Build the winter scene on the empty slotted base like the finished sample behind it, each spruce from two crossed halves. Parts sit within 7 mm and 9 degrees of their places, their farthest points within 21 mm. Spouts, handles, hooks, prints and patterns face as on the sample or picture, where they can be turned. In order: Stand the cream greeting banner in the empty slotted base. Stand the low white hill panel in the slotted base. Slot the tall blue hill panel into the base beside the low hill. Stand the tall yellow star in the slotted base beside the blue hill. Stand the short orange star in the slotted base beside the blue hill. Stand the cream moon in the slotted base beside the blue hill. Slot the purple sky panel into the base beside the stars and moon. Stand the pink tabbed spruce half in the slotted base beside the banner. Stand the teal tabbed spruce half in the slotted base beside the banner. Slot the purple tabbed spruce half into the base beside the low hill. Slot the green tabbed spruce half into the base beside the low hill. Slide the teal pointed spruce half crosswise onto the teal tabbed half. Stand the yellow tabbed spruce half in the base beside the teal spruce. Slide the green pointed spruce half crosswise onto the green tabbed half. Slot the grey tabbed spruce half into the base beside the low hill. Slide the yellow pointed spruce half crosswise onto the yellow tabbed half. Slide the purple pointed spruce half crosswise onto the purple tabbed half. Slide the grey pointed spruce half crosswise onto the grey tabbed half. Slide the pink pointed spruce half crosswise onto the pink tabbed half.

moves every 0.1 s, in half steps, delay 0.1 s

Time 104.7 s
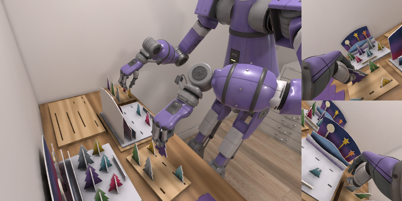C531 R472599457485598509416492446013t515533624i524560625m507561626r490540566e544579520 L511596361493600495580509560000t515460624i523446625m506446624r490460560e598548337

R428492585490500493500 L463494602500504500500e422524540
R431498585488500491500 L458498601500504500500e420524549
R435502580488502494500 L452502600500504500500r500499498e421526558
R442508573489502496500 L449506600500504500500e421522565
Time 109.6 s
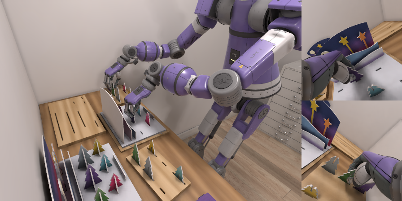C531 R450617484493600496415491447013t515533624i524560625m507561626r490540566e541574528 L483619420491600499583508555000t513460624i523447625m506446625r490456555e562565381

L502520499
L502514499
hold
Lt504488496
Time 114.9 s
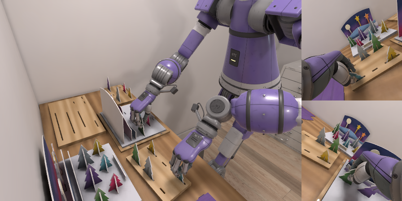C531 R494619401498600494418495443000t515539624i523553625m506552625r490543556e540582489 L528619347493600495578509562012t515467624i524439625m506439625r490460566e615548335

hold
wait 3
L499498498
hold
hold
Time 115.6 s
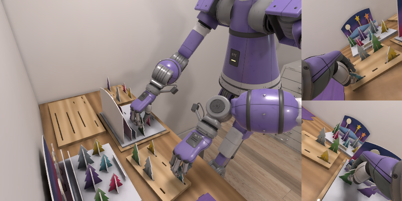C531 R494619402498600494418495443000t515539624i523553625m506552624r490543556e540582489 L528619347493600495578509562012t515467624i524439625m506439625r490460566e615548335

hold
R500504500t500507498i500497499m500497499 L497502500t500496500i500505500m500504500
R500502500t499500500i500499500m500499500 L497504500
Rt500499500i500501500m500501500 L500504500t500496500i500505500m500504500
R501498502t500499500i499502500m500502500 Lt500496500i500505500m500504500
R501490502t500499500i500503500m500503500 L500492500t500496500i500505500m500504500
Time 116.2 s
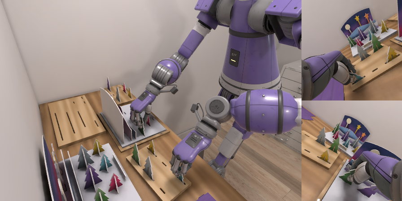C531 R494619402498600494418495443001t514537625i523554626m506553625r490543556e540582489 L527619347493600495578508562004t515463624i524444625m506444625r490460566e615548335

R498478501t500498500i500503500m500503500 L500480500t500496500i500505500m500504500
R498460501t500495500i500505500m500505500r500499504 L498468504500504500500t500499499i500502499m500500499
R498446504m500505500r500499505 L496460508500508500500t501493497i499503498m500502498r500500499
R496442518t501498500i500503500r500499505 L493458520500514500500t501487495i498505497m499504497r500500497
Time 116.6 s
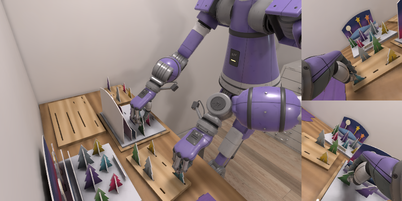C531 R494612402498600494418495443009t514534625i523558626m506558625r490542558e538581489 L527614348493600495579509561001t515462625i524448626m506446625r490460566e616545334

R490444537r500499505 L487460532500522500500t502485495i498506498m499506498
R485452561500502500500r500499505e481488549 L480464550500528500500r500500497e486486495
R479458583501502502500r500499504 L475466561500534500500i499507497m500506497r500500497
R475470598501502502500 L471470569500536500500t502488496
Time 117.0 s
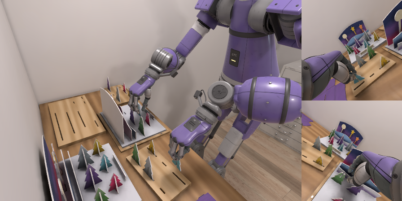C531 R492601411497600494418494444012t515533625i523560626m506560625r490541564e535579498 L524606355492600496588509547000t515460624i523447626m506446625r490460562e614543333

R474480606501502502500 L472476570500538500500r500500497
R473492609 L471478569500538500500
R470498611501502502500 L471480571501538502500r500499497
R471504613500502503500 L469482573501538502500
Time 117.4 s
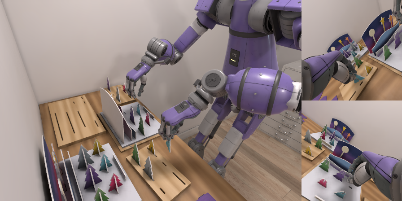C531 R486598434496600495417493444012t515533625i523560626m506560625r490541566e536575518 L518601370491600498597509521000t515460624i524448625m506446624r490460559e607544334

R470508611500502503500 L471484571500538500500e456496508
R471514613 L471484571500538500500i498506498r500499498
R472520607500504500500 L469486570500538500500
R475526601501504502500 L471490569502538499500
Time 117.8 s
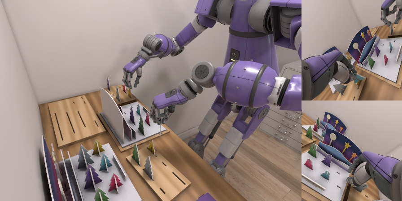C531 R480600457494600494417492445012t515533625i523560626m506560625r490541566e542568538 L511597385491600501599509493000t515460624i524447625m506446624r490458557e597544336

R477528594 L469488570500538500500
R481530579 L469490573501538502500
R484530556500502500500 L471492571501538502500
R491528532 L471492569500538500500
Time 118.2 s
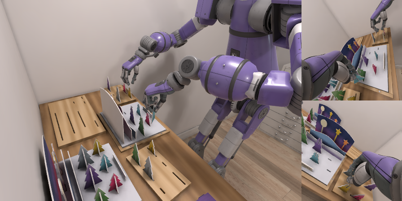C531 R476605475493600495416491447012t515533625i523560626m506560625r490541566e548561549 L505595400491600503594510466000t515460624i524447625m506446624r490458556e586544340

R498526514 L471492571500538500500e437486526
R501516504 L469496573500538500500
L469498570500538500500
L471498571501538502500
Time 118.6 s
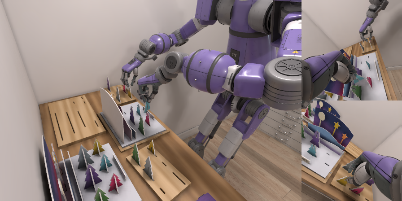C531 R475610478493600495415491447012t515533625i523560626m506560625r490541566e549561550 L499594415492600505581509442000t515460624i524447625m506446624r490458556e573541347

L471500571503536500500
L473504562500532500500
L477508557500530500500
L482512546500526500500
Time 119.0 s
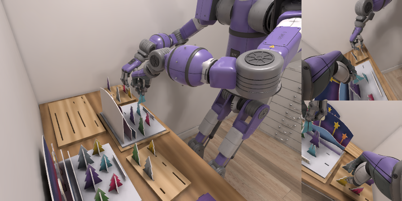C531 R475610478493600495415491447012t515533625i523560626m506560625r490541566e549561549 L493595429494600507563510423000t515460624i524447625m506446624r490458556e562541357

L484514536501520502500
L490516520501512502500
L496518508500506500500
hold
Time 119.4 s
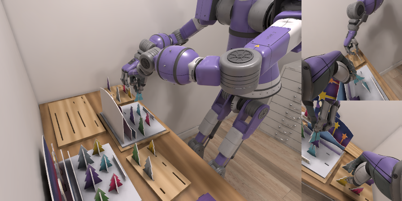C531 R475610478493600495415491447012t515533625i523560626m506560625r490541566e549561549 L490598436495599509553510416000t515460624i524447625m506446624r490458556e559543363

L501506502
hold
hold
R499516498 L498504497496498495500
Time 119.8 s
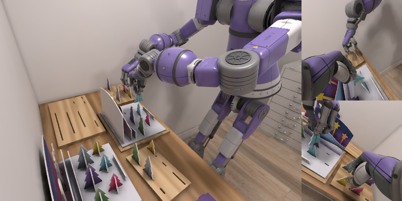C531 R475610478493600495415491447012t515533625i523560626m506560625r490541566e549561549 L490599436495600509553510415000t515460624i524447625m506446624r490458556e559544363

R497530500501500502500 L498508497496496491500
R498542501 L496510498497496492500
R500542500 L498510501
R502536499 L500514500
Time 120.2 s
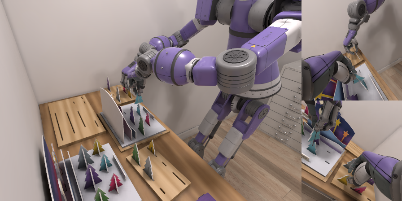C531 R474616478492600496416491447012t515533625i523560626m506560625r490541566e550564547 L489600436499600506555506417000t515460624i524447625m506446624r490458556e557543365

R502524499 L502520499e501502504
R500514500 L500532500e500508507
L500542500
L502550499
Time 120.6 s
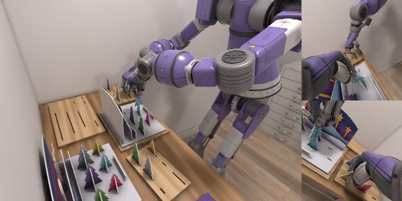C531 R475621478492600496416491447012t515533625i523560626m506560625r490541566e551566546 L489605436499600507555506417000t515460624i524447625m506446624r490458556e558545366

L500540497
L500526497
L500512500
Lt501487495i498507497m499505498r500499500
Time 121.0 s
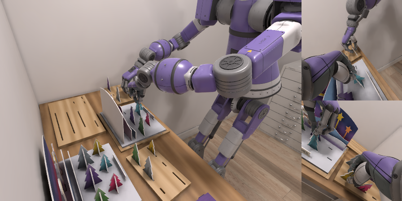C531 R474621478492600496416491447012t515533625i523560626m506560625r490541566e551566546 L490612436499600506555506417000t515460624i524447625m506446624r490458556e558548367

hold
Lt501490497i499505498m500503499
Lt501497499i500502499m500501499
L500500500t500501500i500499500m501500500r500501500
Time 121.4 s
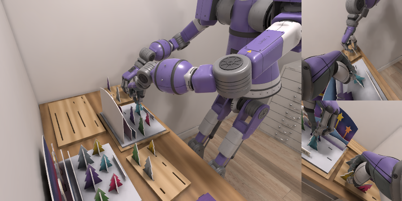C531 R474620478492600496416491447012t515533625i523560626m506560625r490541566e551566546 L490612436499600506555506417000t515460624i524447625m506446625r490457556e558548367

L500498500t500501500i500498500m500499500
L500494500t500502500i500498500m500498500
L500478500t500502500i500498500m500497500
L500458497t500505500i500494500m500495500r500501502
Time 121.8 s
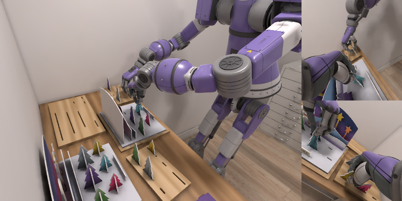C531 R474621478492600496416491447012t515533625i523560626m506560625r490541566e551566546 L490611436499600506555506417003t515462624i524445625m506444625r490458556e558547367

L504454495m500496500r500501505
L507462490r500501507
L511478484
L511496482r500501505
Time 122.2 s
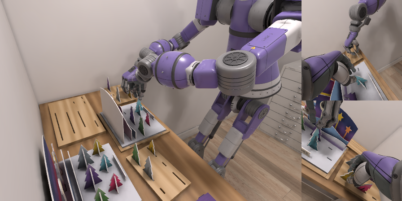C531 R474620478492600496416491447012t515533625i523560626m506560625r490541566e551566546 L491602434499600506555506417012t515467624i524439625m506440625r490459562e559544363

L506512488
L502522499
L500528503r500500501
L498528501500502500500
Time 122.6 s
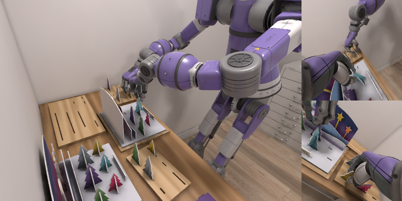C531 R474621478492600496416491447012t515533625i523560626m506560625r490541566e551566546 L492605432499600506555506417012t515467624i524439625m506440625r490460565e560546363

L497528500500510500500
L500530500500518500500m500499501
L499532498499518498500
L499528498499516498500i499501500e491508519
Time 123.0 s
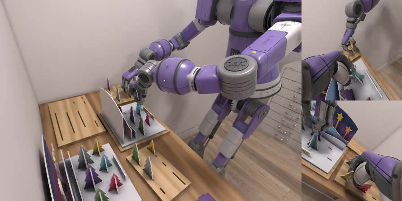C531 R475620478492600496416491447012t515533625i523560626m506560625r490541566e551566546 L491611432500600507548506412012t515467624i524439625m506441624r490460566e559549366

R500500500 L500518500500510500500m500497502
L500508500
Lm501496502
hold
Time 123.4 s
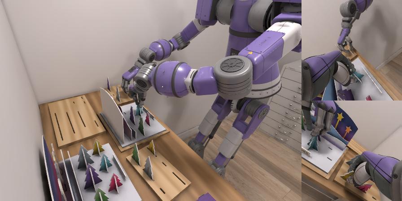C531 R475620478492600496416491447012t515533625i523560626m506560625r490541566e551566546 L491613432500600507543506410012t515467624i524438626m506441625r490460566e559549367

Rt500504500i500497500m500498501 Lm501496502
R500502500t500506500i500495500m500496501 L502496499i499502499
R500504500i500494500m500495500 L500486497499498498500m501495502
Rt500505500i500494500m500494500 L501472494499492498500
R500500500t500505500i500494500m500494500 L501462487498484501500m500499500
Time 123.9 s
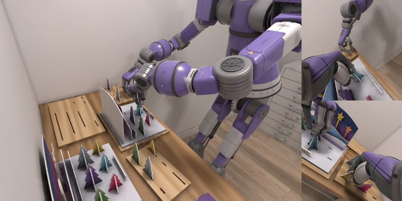C531 R475621478492600496416491447002t515538625i523555626m506556626r490541566e551566546 L491611432501600507544506410013t515467624i523440625m507437627r490460566e559548366

R500492500t500503499i500498499m500499499 L499458476498474501500i500499501m500502499
R500484500t500508497i499496498m500498498r500500499 L499460466500468500500
R500474497t501514494i498494496m500496496r500500497 L499464458500466500500m500502499
R501466492t502517493m500495497 L500472453500464500500e524474458
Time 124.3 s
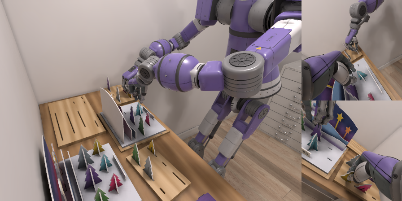C531 R475619478492600495415491447000t515538625i523552626m506554625r490541565e550565547 L491602426499600506560505420013t515467624i523439626m507438626r490460566e563542357

R503466478t502517494i499494497m499493498r500500497e487494499 L500476450500462503500
R506474461i499492497m499492497r500500497 L502482449500462503500
R510478443498500501500t502514495i498490497 L501484447500462500500
R512484429t502515495r500500497 L501488447500462500500
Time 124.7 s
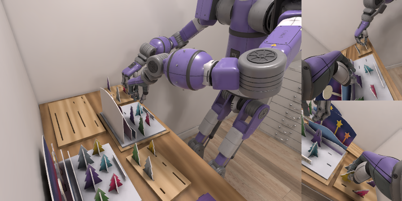C531 R476612472492600495415491447000t515541624i524553626m506554625r490541561e548566544 L491598416496600505579506439013t515467624i523439626m507439625r490460566e568539350

R513492426 L499490448500462500500
R512498429i498492497r500501497 L499494448500462500500
R511508444 L498494447498462501500
R509514458 L501496447498462501500
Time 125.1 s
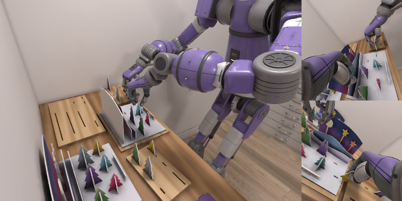C531 R478611457492600495416490447000t515540625i523553626m506554625r490541558e545573533 L491596405495600503593506464013t515467624i523439626m507439625r490460566e574540346

R505518476r500501499 L501496447498462501500
R501518492 L501498447500462500500e517502490
L499500448500462500500e514500492
R500504500 L499500448498462501500
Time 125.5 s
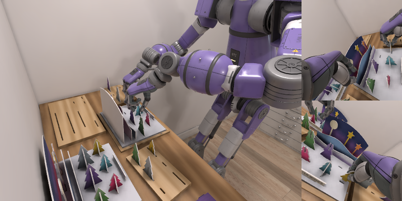C531 R479614453492600495415490447000t515540625i523553626m506554625r490542557e546575530 L491595395494600502599507487013t515467624i523439626m507439625r490460566e577541344

L501502447498462501500
L501502447498462501500
L499504448498462501500
L499506448498462501500
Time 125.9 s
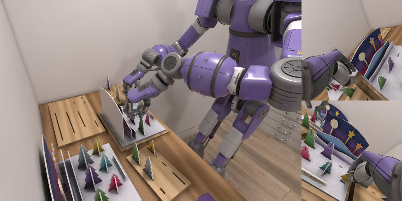C531 R479615453492600495416490447000t515540625i523553626m506554625r490542557e546575530 L491595382492600499598508519013t515467624i523439626m507439625r490460566e581543343

L499508448498462501500
L501508447498462501500
L500512450498464501500e497502502
L500514456500468500500
